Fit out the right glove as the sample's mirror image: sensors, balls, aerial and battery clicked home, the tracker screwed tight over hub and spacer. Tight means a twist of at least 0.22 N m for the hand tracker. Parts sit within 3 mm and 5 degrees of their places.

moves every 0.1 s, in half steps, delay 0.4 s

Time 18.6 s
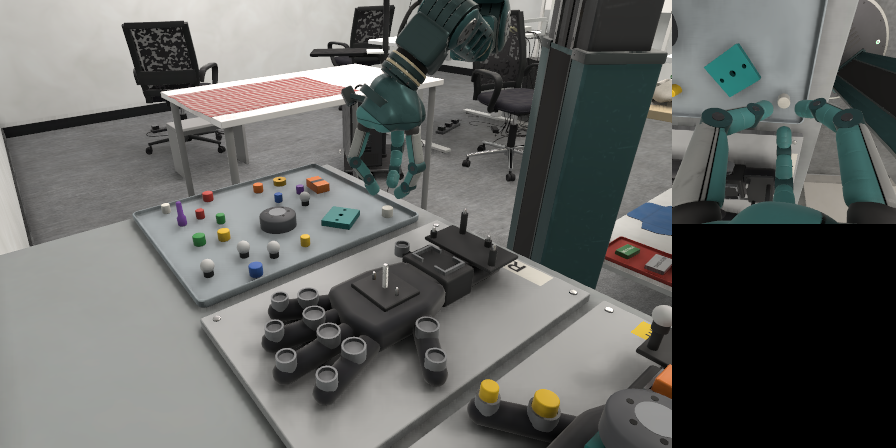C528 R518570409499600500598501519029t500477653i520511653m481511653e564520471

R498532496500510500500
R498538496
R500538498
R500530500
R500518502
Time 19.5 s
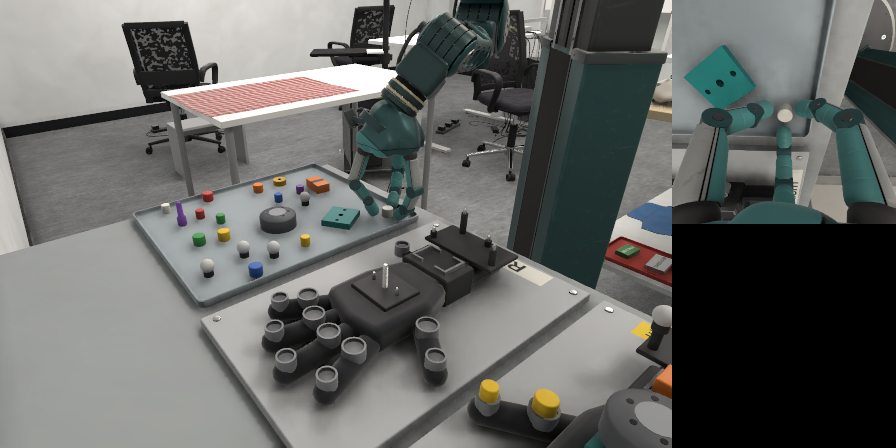C528 R517579408500600500599500514029t500477653i520511653m481511653e564520471

Rt500505500i495497500m505497500
hold
Rt500505500i495497500m505497500
Rt500505500i495497500m505497500
Rt500505500i495497500m505497500
Rt500501500i499499500m505497500
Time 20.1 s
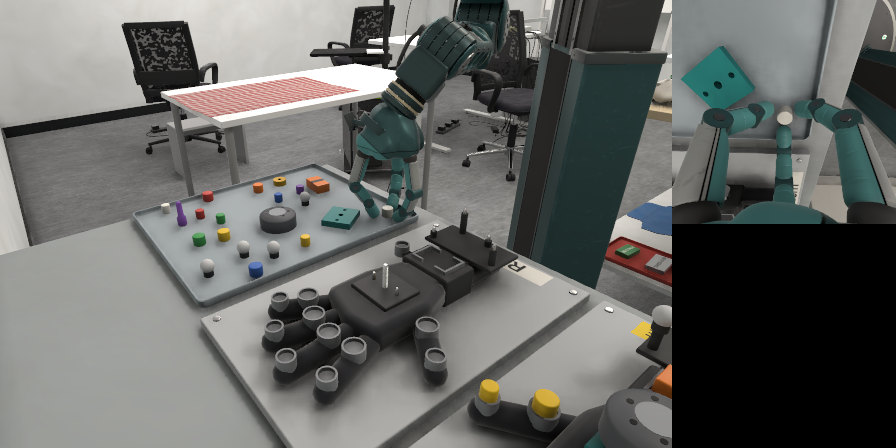C528 R517580408499600500599501514024t500480653i518510653m483510653e564520471

Rt500505498i494497497m505497497
Rt500512494i485491491m514492491
Rt500519490i477487485m521488485
Rt500515492i481489488m517490489
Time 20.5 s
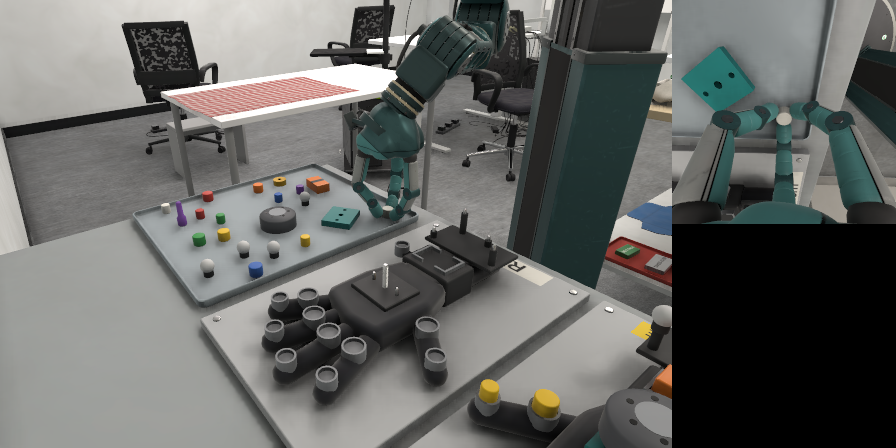C528 R517579409499600500599501514015t500484653i514508654m487507654e564520471

R497486492i482489489
R492462479500498500500t500514493
R481452456500496500500
R469458431502492498500
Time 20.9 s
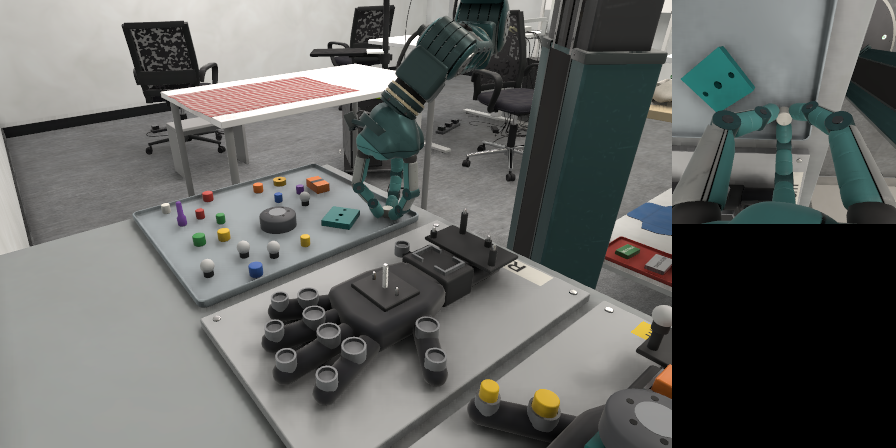C528 R517580408500600500599501514012t500485652i513507653m489506652e564520471

R461466413502490498500
R459472407500488500500
R459476405500488500500
R461478405500488500500
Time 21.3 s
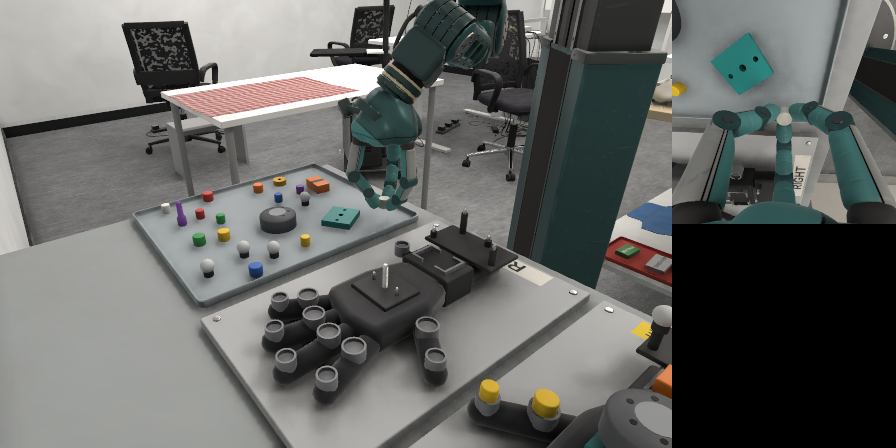C528 R515572402499600500599501516012t500485652i513508653m489506652e561521466

R463478405498488500500t500515492i481488488m517490489
R465480405498486500500t500517491i479487486m520489487
R465480405500486502500t500518490i476486484m522488485
R465482403500488502500t500519489i475485483m523487484
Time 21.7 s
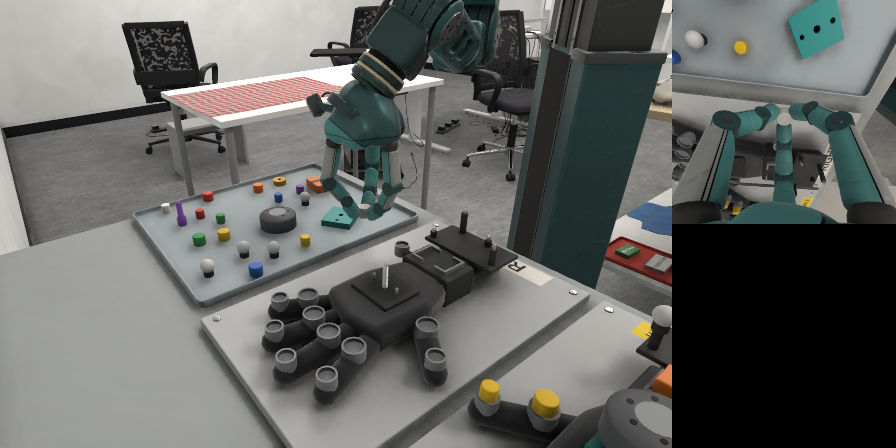C528 R506566381500600501597500525012t500485652i513508653m489506652e552522447

R467486403498490500500i476485483
R471490403498490500500i476485483
R476496416498490500500
R481506434
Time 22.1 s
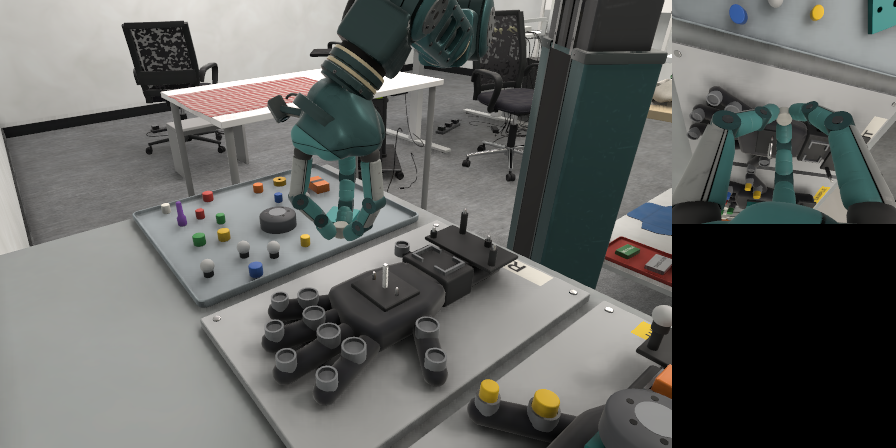C528 R498562361500600501594500535011t500486652i513507653m489506652e543516428

R489510461498496502500
R495506484
hold
hold
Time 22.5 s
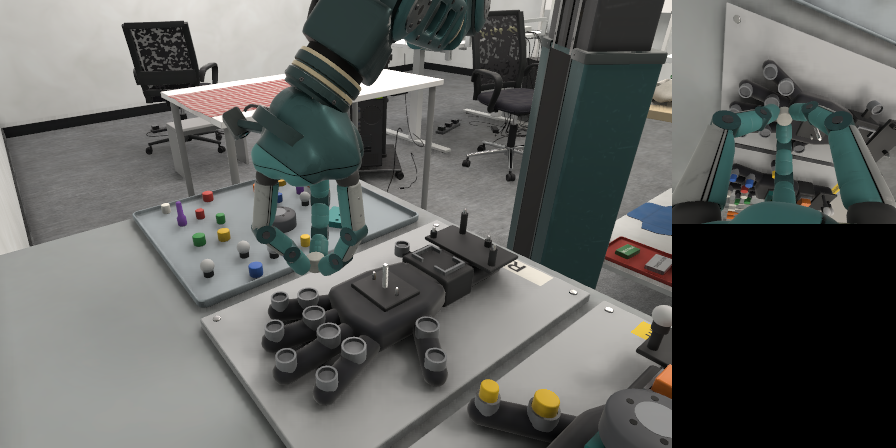C528 R492561341500600501591499541011t500486652i513507653m489506652e536506410

hold
hold
R502514500
R504528502
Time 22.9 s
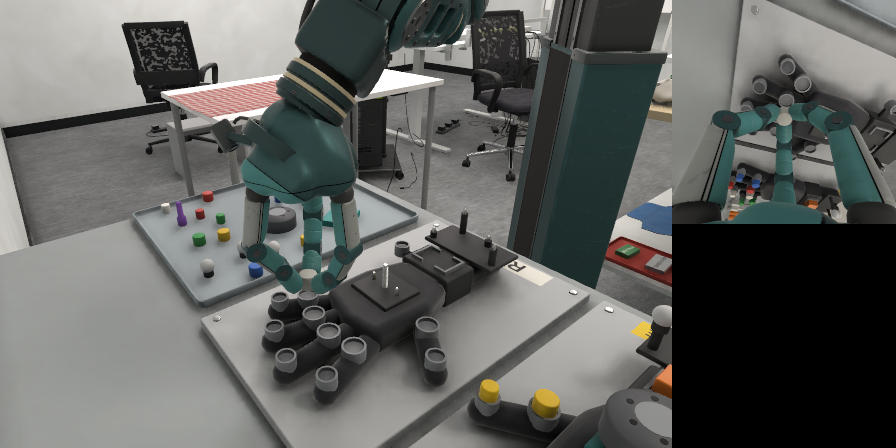C528 R491562338500600500591500542011t500486652i513507653m489506652e534502405

R504532502
R502528500
R500520498
R500514500i476485482m523488484
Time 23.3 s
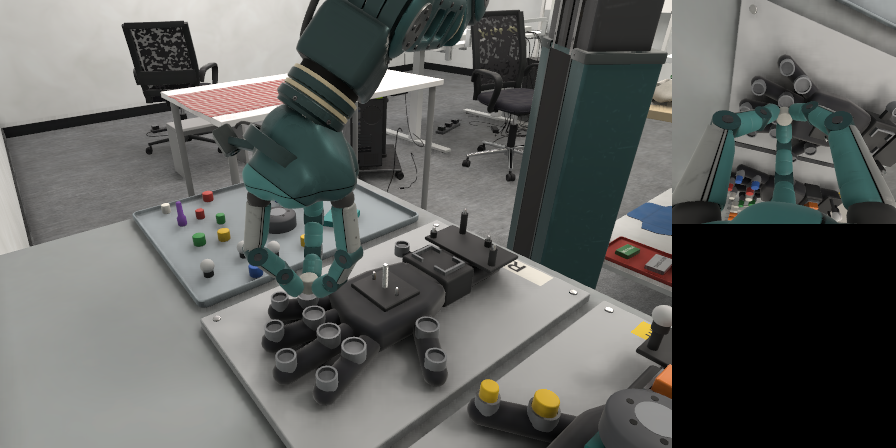C528 R491563338500600500591501542011t500486652i513507653m489506652e534503406

R500512500i476485482
R500510502i476485483
R500504500
hold
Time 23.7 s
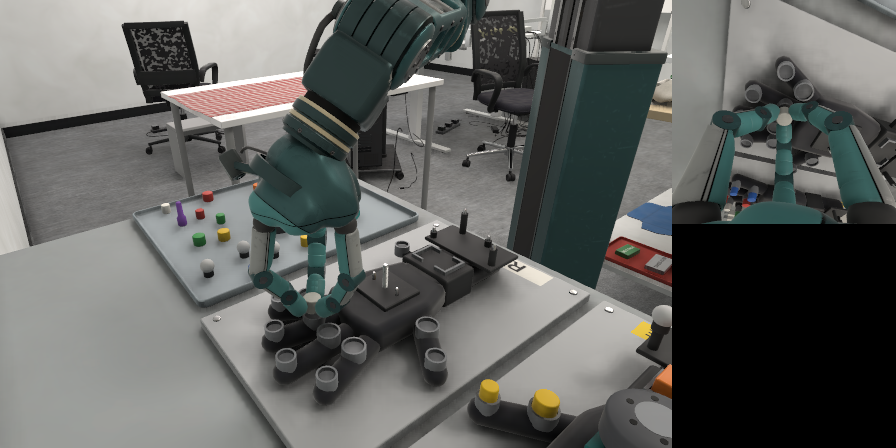C528 R492569338500600500591500542011t500486652i513507653m489506652e534502405

Ri476485483m523488484
Ri476485483m523488484
Rt500514493i482488488m518490489
Rt500505498i493496497m506497497
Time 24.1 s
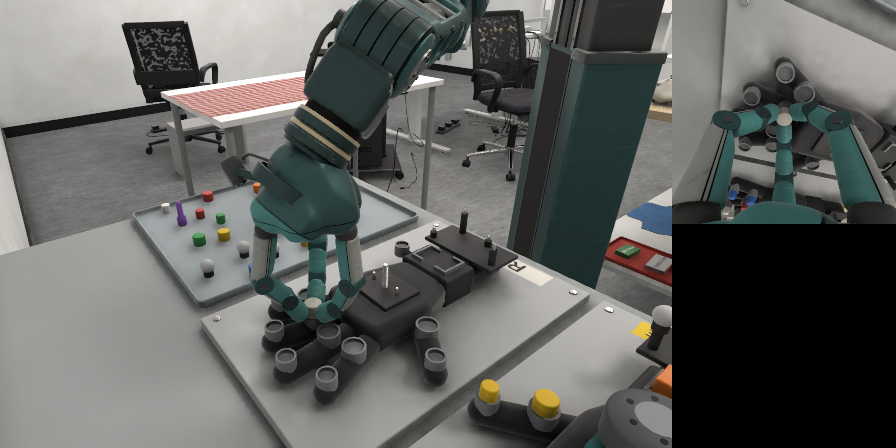C528 R492571338500600500591500542011t500486652i513507652m489506652e534502405

Rt500499500i501500500m499500500
Rt500499500
Rt500498500i501501500m499501500
Rt500498499i501501499m498501499
Rt500496499i503502499m497502499
Rt500498500m496502500
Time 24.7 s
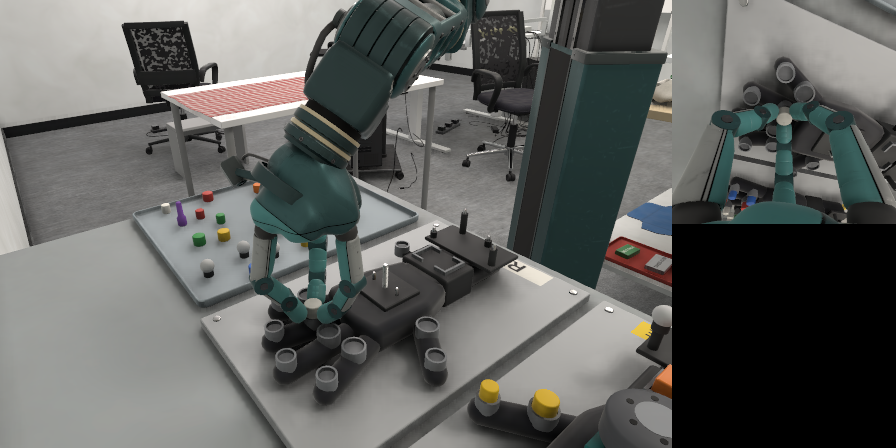C528 R492571338500600500591501542015t500484653i514508653m488507653e534502405

Ri502501500
hold
Rm497502501
R500496500
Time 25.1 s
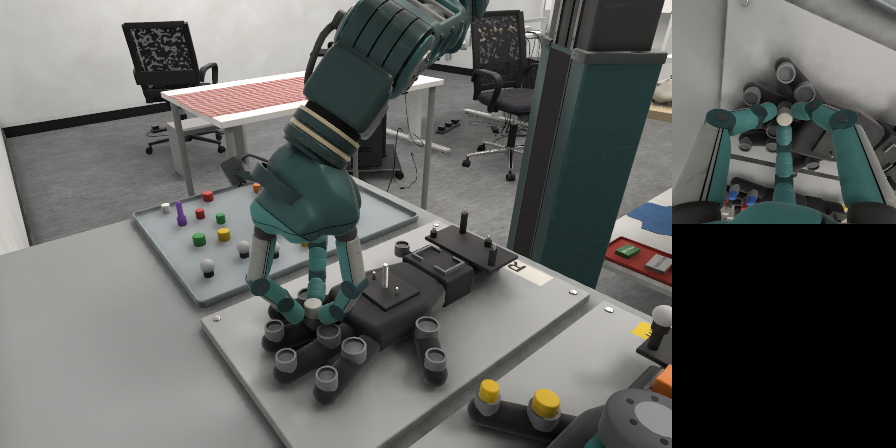C528 R492571338500600500591501542020t500481652i516509652m486508651e534502405

R500492500
hold
hold
Rt500499500
hold
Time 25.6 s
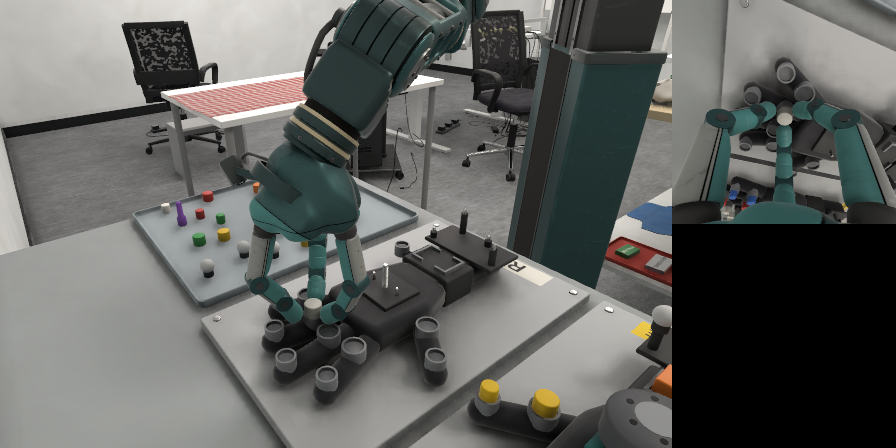C528 R492570338500600500591501542023t500481652i517510652m483510652e534502405

Rt500503500i498499500m502499500
Rt500505500i497498500m504498500
Rt500505500i496498500
Rt500505500i496498500m504498500
Rt500505500i496498500m504498500
Rt500500499i501500500m504498500
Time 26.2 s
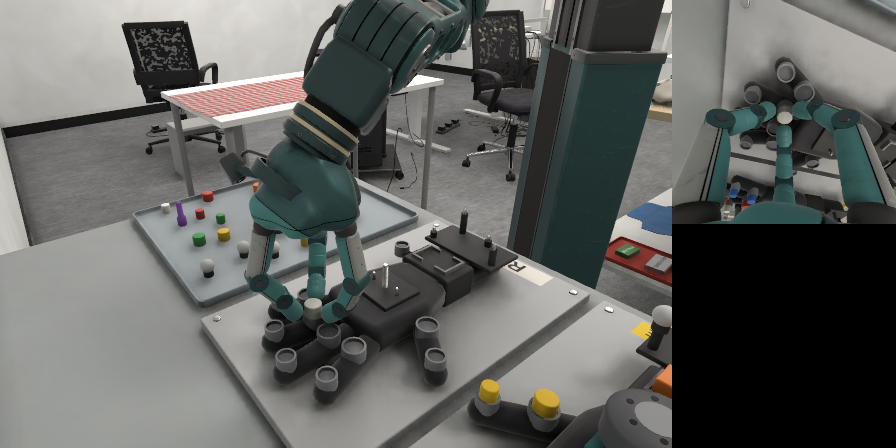C528 R492570338500600500591501542022t500482652i517510652m483510652e534502405

Rt500516491i480488487m520488487
Rt500532477i462478466m537479466
R500502500t500535474i459476460m539477460
R502514502t500530480i463479468m535480468
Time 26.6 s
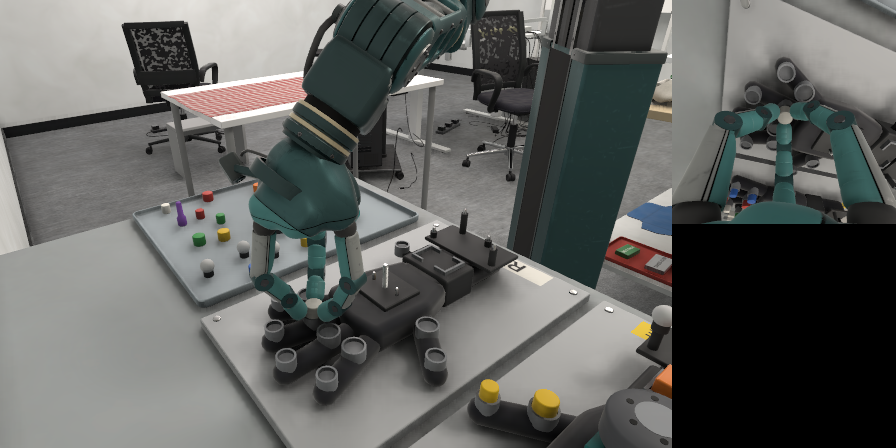C528 R492570338499600500591501542015t500486653i514508653m486508653e534502405

R502526504t500529480
R504534506t500531478i462478465m536479466
R505542508t500534474i459476459m539477459
R505546508t500537470i456475453m542476453
